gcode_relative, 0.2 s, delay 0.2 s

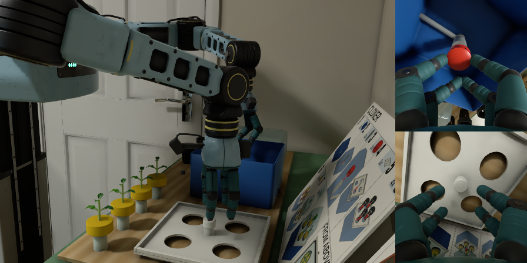R 497 -221 941, 0 0 -100, -25 97 0, 43, tips 19 -30 131, 19 29 131, -19 29 131, -19 -29 131. L 512 63 990, -1 0 -100, -93 -37 1, 27, tips 19 18 129, 19 -24 130, -19 -3 127, -19 6 127. Base. Camera 554 -832 1219, -16 96 -22, 99 17 3

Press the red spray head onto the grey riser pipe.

T1 G91 G1 X0.0 Y0.0 Z0.0 A0.0 B0.0 C0.0 S43.5
T2 G91 G1 X0.0 Y0.0 Z0.0 A0.0 B0.0 C0.0 S12.0
